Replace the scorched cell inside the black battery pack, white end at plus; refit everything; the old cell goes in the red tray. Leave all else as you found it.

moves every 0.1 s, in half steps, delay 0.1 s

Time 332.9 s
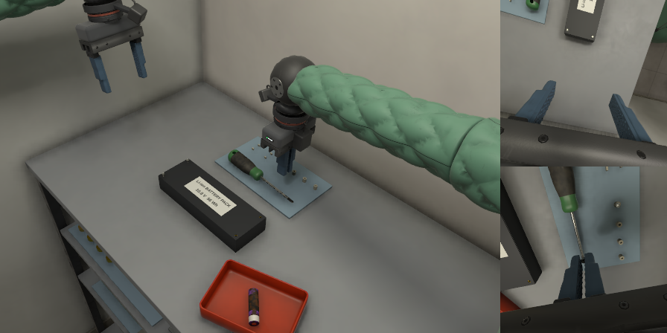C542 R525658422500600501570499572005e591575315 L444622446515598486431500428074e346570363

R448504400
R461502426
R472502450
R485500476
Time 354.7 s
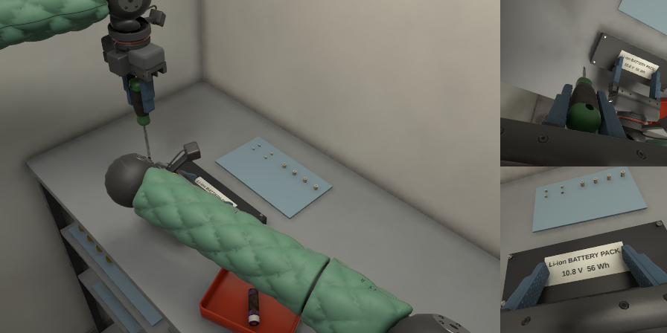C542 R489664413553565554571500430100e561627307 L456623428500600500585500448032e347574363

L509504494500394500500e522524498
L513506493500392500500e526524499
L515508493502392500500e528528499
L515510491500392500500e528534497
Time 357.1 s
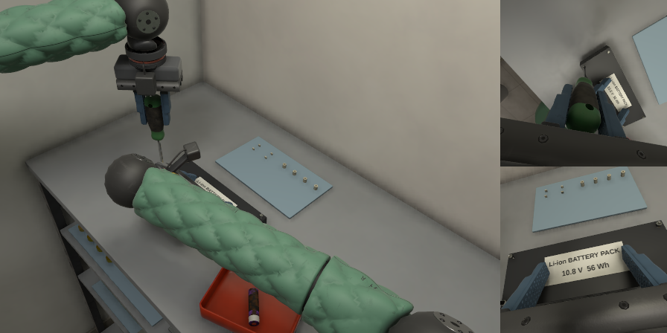C542 R489664413553565554572500430100e561626308 L462631427500600500599500490032e353580363

L504508497502616500500e509484506
L504508497502620500500
L502508498500620500500
L503508495500618500500
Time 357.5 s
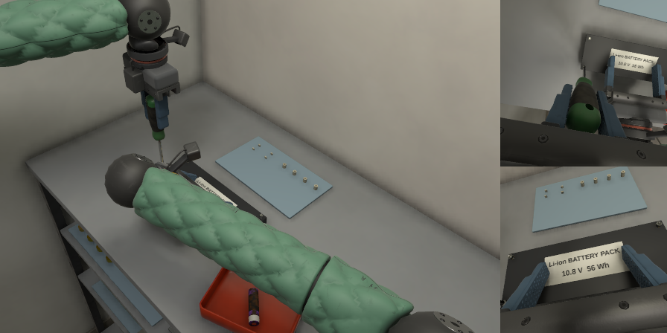C542 R489664413553565554572500430100e561626308 L463631427500600500560500420032e353575364

L503508495500616500500e509486504
L501508494500618500500e509486504
L501508494500618500500e509490504
L501508494500618500500e507490503
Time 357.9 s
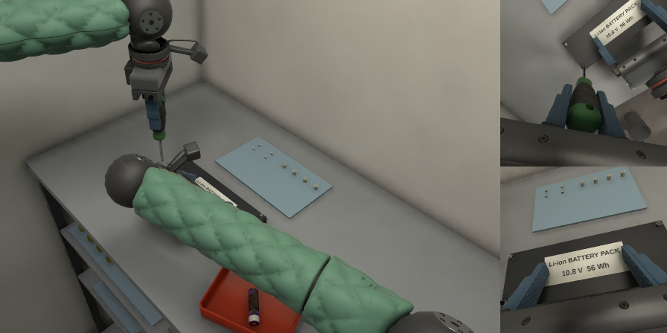C542 R489664413553565554572500430100e561626308 L463631427500600500482500402032e353571365

L501508494500616500500
L499508494498618500500
L499508494498620500500
L497508494498618500500e509494502
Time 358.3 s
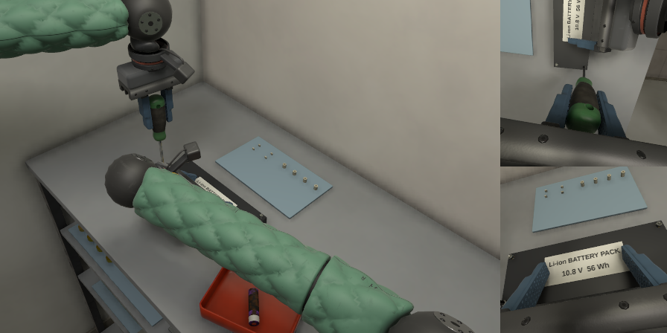C542 R489664413553565554572500430100e561626307 L463631426500600500415500447032e352568365

L497506494500610500500e507492503
L497506494500572500500
L499506496500528500500
hold
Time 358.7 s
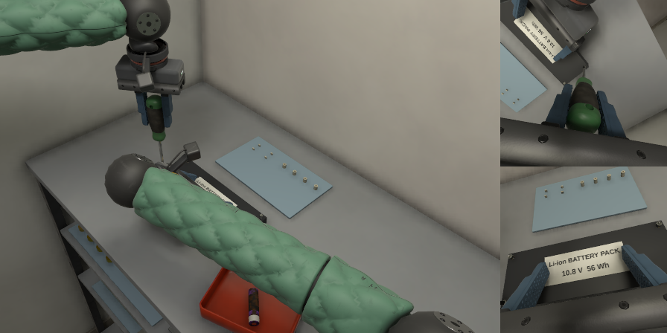C542 R489664413553565554572500430100e561626307 L463631426500600501401500514032e351565366

L499506496498502500500
hold
L499506496
L499498496
L500492498498494500500
L502490498498456500500
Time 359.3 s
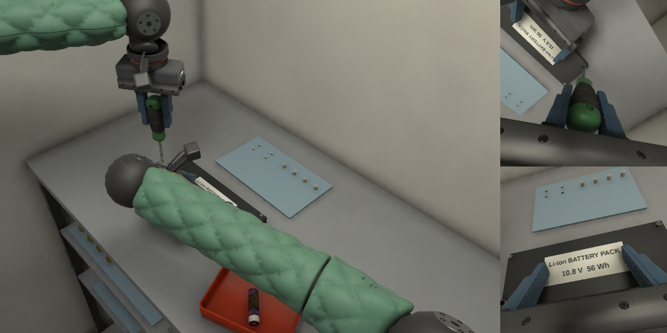C542 R489664413553565554572500430100e561626307 L463631426500600500401500517032e351565366

L502492498500414500500
L502496498500392500500e516514501
L500496500500386500500
L502496502500384500500
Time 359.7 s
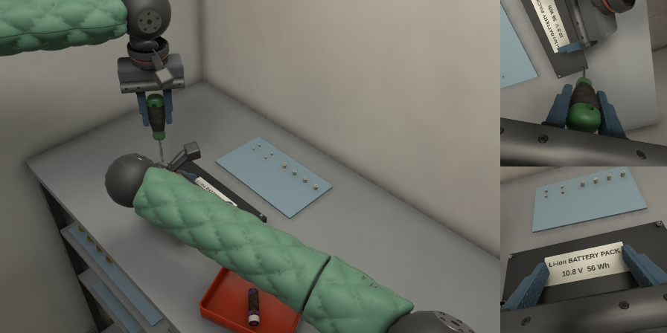C542 R489664413553565554572500430100e561626307 L463630426500600500405500468032e352567365

L500500500500386500500e518522501
L500500500500386500500
L498498502500386500500
L500498500500384500500e516518499
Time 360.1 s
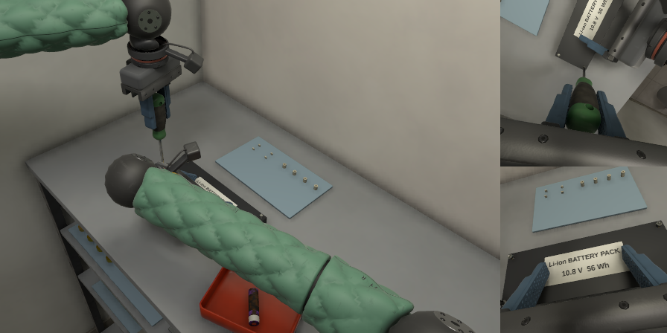C542 R489664413553565554572500430100e561626307 L463630427500600500459500409032e352570365

L498498500500384500500
L498496498500384500500
L498498498500384500500
L498498498500384500500e514522497
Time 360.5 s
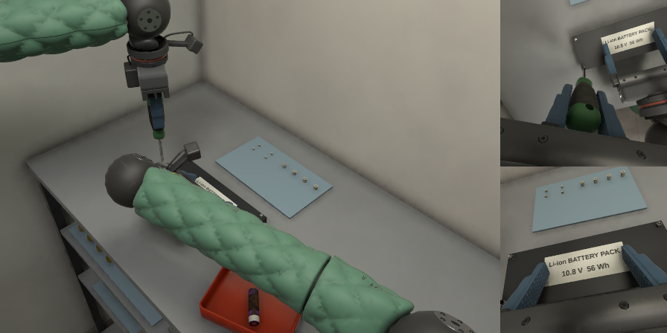C542 R489664413553565554572500430100e561626307 L463630427500600500538500407032e352573364

L498498498500384500500
L497498496500386500500
L499500496500384500500e518526497
L497498496500384500500
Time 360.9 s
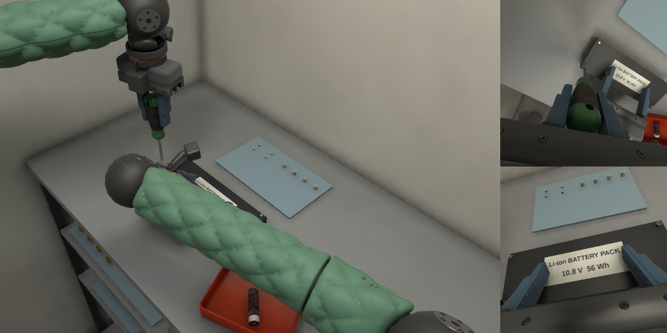C542 R489664413553565554572500430100e561626307 L462630427500600500593500464032e353578363

L499498496500384500500
L499500494500386500500e517528495
L499498496500386500500
L499498496500384500500
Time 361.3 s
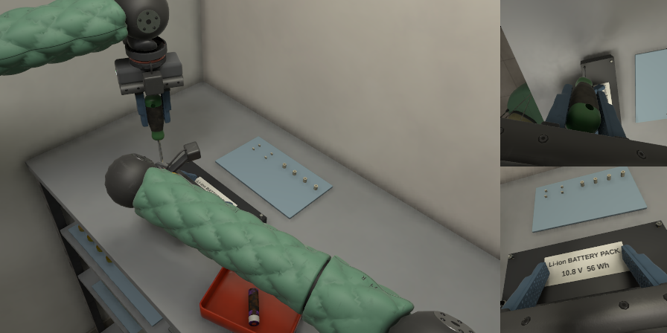C542 R489664413553565554572500430100e561626307 L462630427500600500590500543032e353583362

L499500494500388500500e519530494
L499504496500394500500
L499508496500416500500
L500510498500488502500
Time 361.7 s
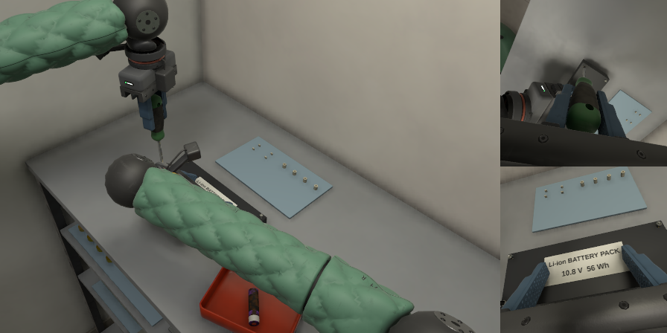C542 R489664413553565554572500430100e561626307 L462631426500600500532500595032e354588360

L500508498500566502500e507484507
L498508500500610502500e504472511
L498508500500618500500e504472511
L500508502500618502500e506476509
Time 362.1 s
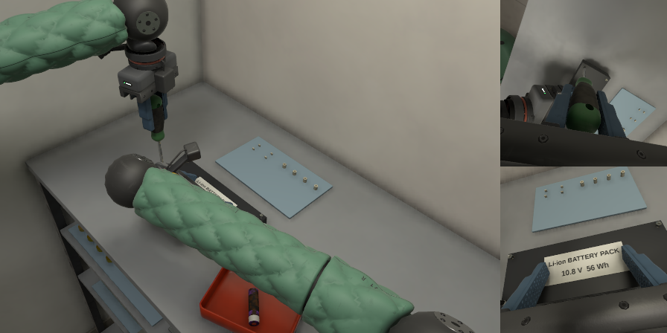C542 R489664413553565554572500430100e561626307 L462631426500600500555500584032e354587361

L500508502500620502500e510476510
L500508502500620502500e508478509
L502508500500618500500e507480507
L502508500502620500500e510480508
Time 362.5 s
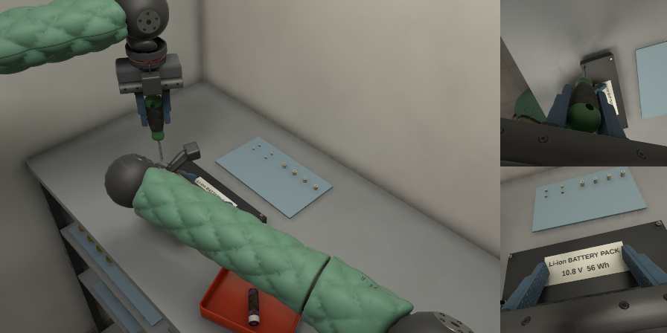C542 R489664413553565554572500430100e561626308 L462631427500600499599500516032e353581362

L502508500502622500500
L502508500502620500500
L504508497502620500500
L504508497502618500500e509482506
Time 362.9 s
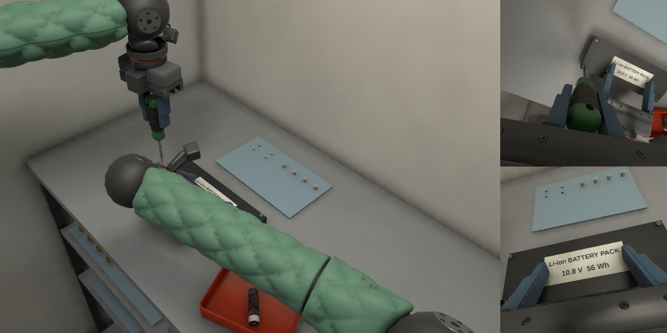C542 R489664413553565554572500430100e561626308 L462631427500600499578499437032e353576364

L504508497502620500500
L503508495500622500500
L503508495502622500500
L503508493502620500500e509490504
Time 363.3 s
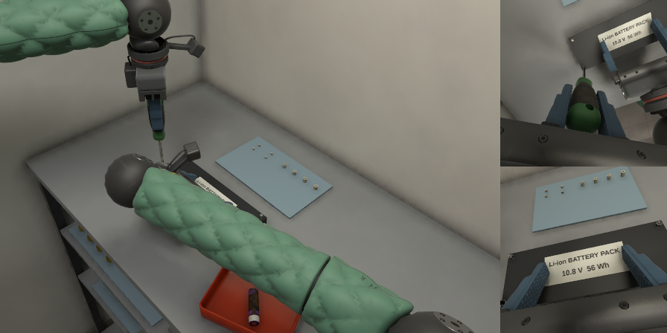C542 R489664413553565554572500430100e561626308 L463631427500600499507499400032e353572365

L501508494500620500500e509488504
L501508494500622500500e509486504
L501508496500622500500
L499508494500622500500
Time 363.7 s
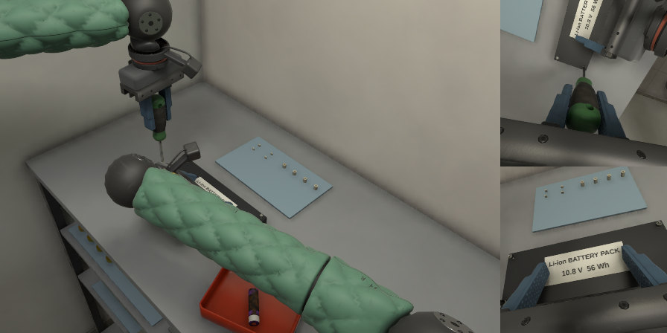C542 R489664413553565554572500430100e561626308 L463631426500600500431500428032e352568365

L499508494500622500500
L497508494500614500500e507492503
L499508496500578500500e513498504
L499508496500534500500e515504503
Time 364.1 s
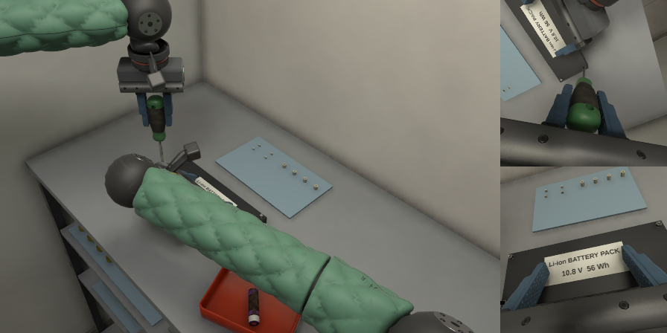C542 R489664413553565554572500430100e561626308 L463631426500600500400500503032e352565366

hold
hold
L500500498
L500492498500494500500
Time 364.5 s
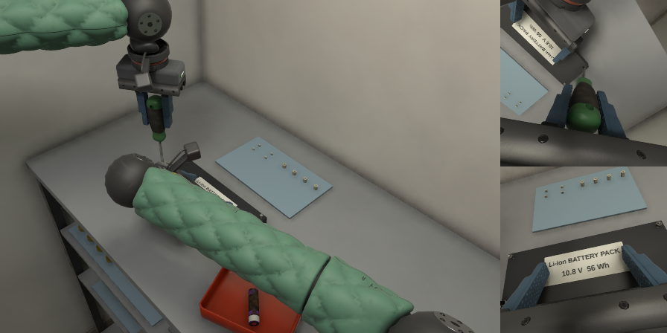C542 R489664413553565554572500430100e561626308 L463631426500600500401500517032e352565366

L500492498500456500500
L500492500500414500500
L502496500500390500500e518518501
L502496500500388500500
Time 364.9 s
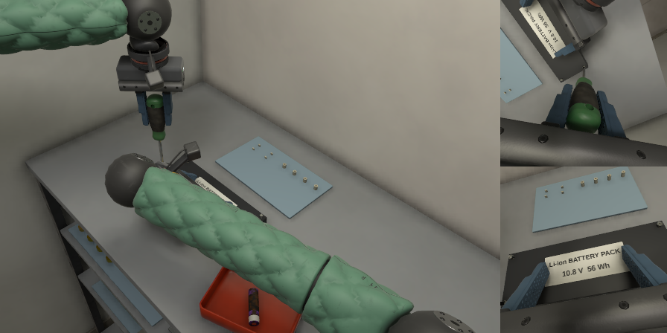C542 R489664413553565554572500430100e561626308 L463630426500600500401500486032e352566366

L502498500500386500500
L500498500500386500500e514516499
L500498500500388500500
L498498500500386500500
